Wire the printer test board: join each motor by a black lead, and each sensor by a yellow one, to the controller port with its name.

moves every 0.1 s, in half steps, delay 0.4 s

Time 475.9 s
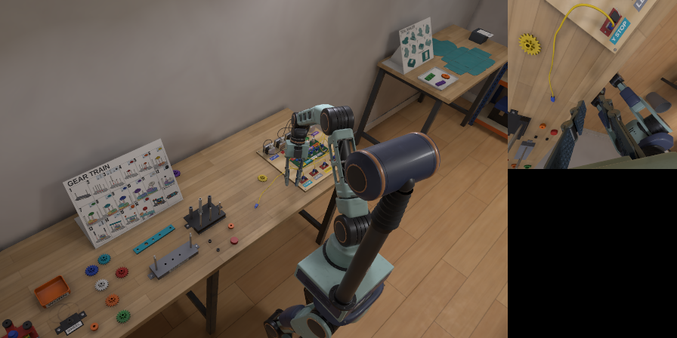C545 R563817548498591458600500494032e578700508

R456540499487520509500
R478542496494512505500
R490536495
R496524496
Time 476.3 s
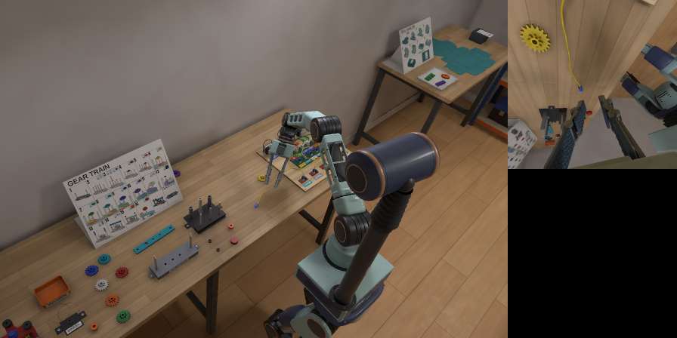C545 R541823550473574438591499459032e577723522

R497514497
R499506499501500501500
hold
hold
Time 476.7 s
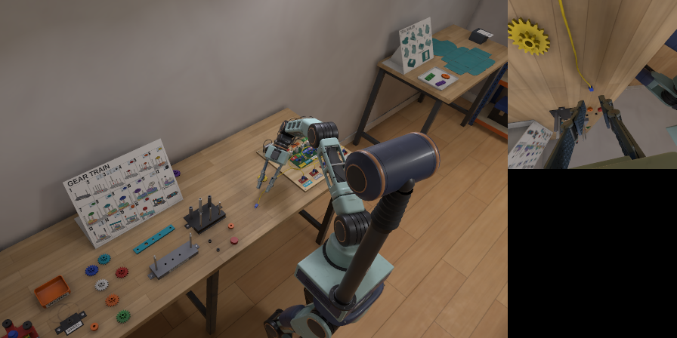C545 R536831549466570437588499452032e577729524

hold
hold
R498506494500498500500
R492514485500496500500
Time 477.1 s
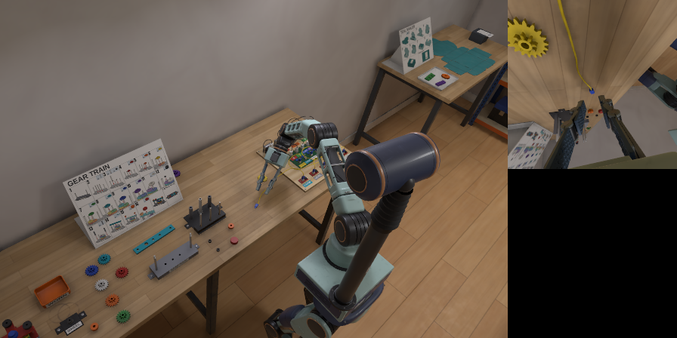C545 R536833548466570438588500452032e577729524

R485526474500494500500
R479534465501492499500
R481536466501494499500
R486534472500496500500
R493530483500498500500
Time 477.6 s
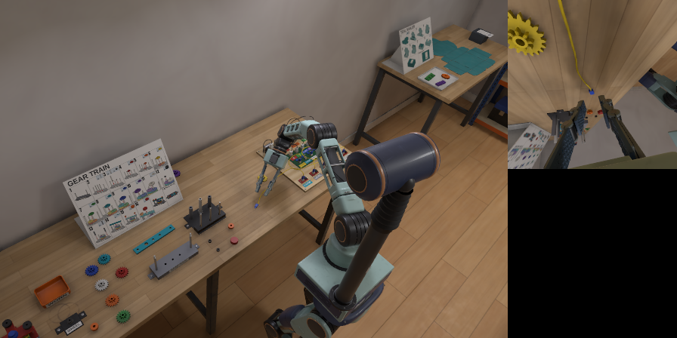C545 R534835545467570437589500455032e575730524

R496522490
R496512493
R499508496
hold
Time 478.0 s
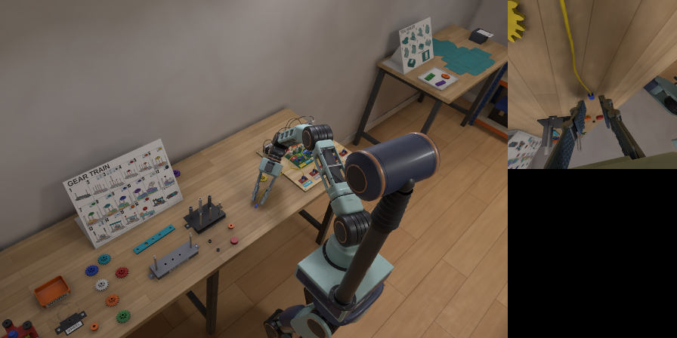C545 R531843539470571436591500458032e572732524

R501502499500500500468
hold
hold
R499502501
hold
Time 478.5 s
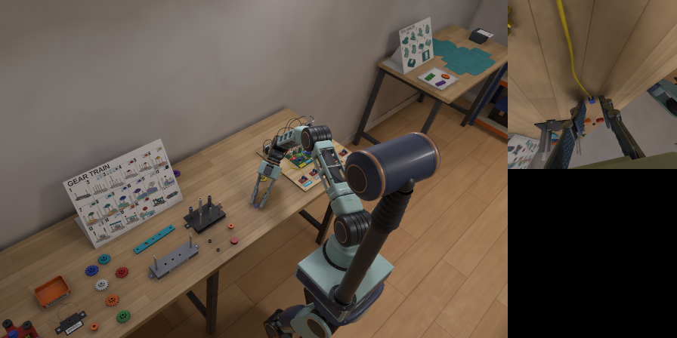C545 R530844538470571436591500458032e571733524

hold
hold
hold
R501494501
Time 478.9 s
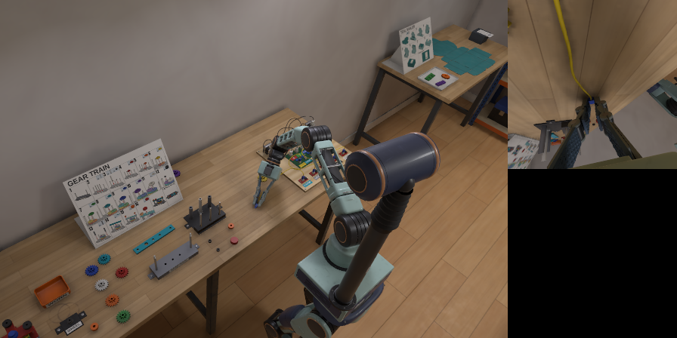C545 R531845538470571436591500458012e571733524

R504484502
R508470503501498499500
R512456508504494499500
R523440517507486496500
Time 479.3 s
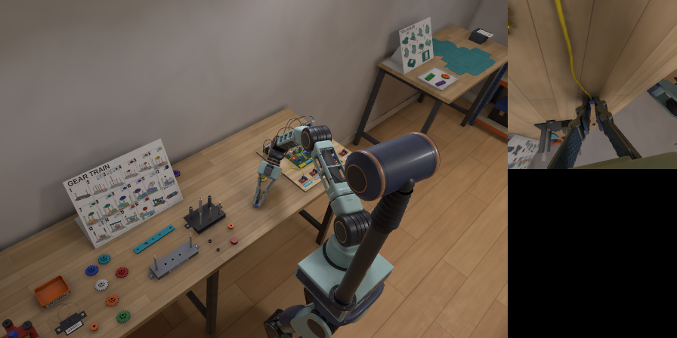C545 R531845538470571436591500458011e571733524

R537428523512478495500
R552424534522470494500
R567428545529462493500
R580438557536460492500
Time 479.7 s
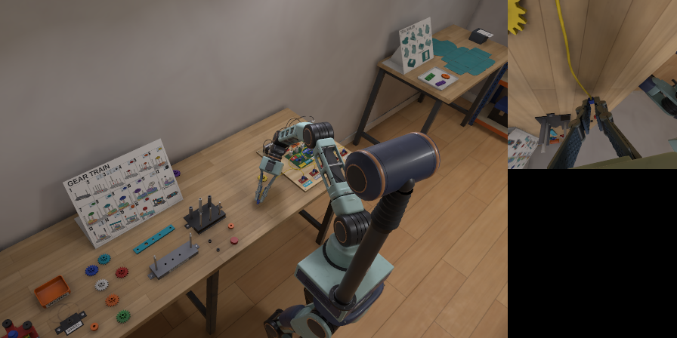C545 R533837540473572437592501461011e572728523

R588450563541460495500
R592458568547460498500
R592466573551460500500
R589474579553462506500
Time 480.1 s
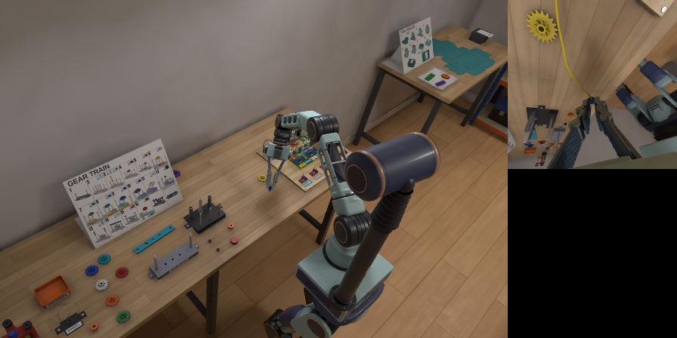C545 R548820550493586449599501487011e573711515

R584480583555464510500
R580488587554464516500
R574496589554466519500
R568506592555468523500
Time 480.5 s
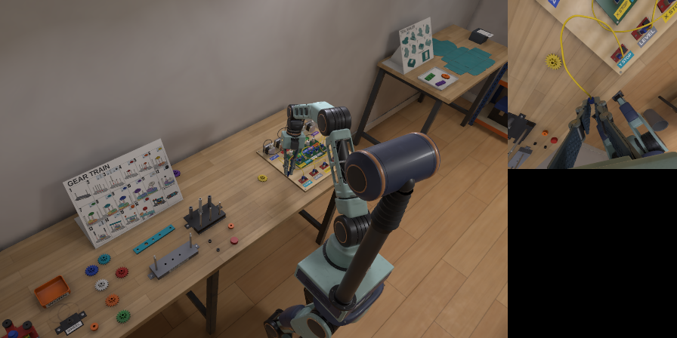C545 R565813563502597478599501514011e577699507

R560512588552468526500e620506508
R553516584548470527500e638528519
R547520576544474528500e656554522
R540526572538478528500
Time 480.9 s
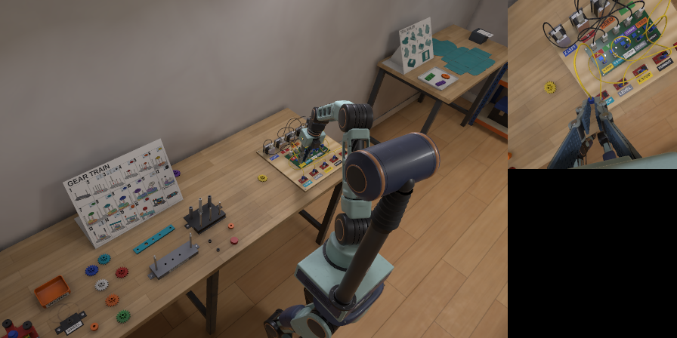C545 R584811583489597521590501543011e597688500

R533528567532482527500
R522532555527486524500
R511536539517492517500
R499540525509496510500
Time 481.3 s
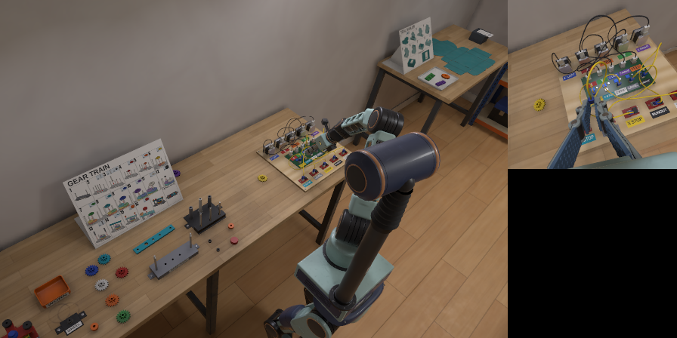C545 R595816599466583545579500561011e627698504

R489546515
R492544509
R493534507
R494524505
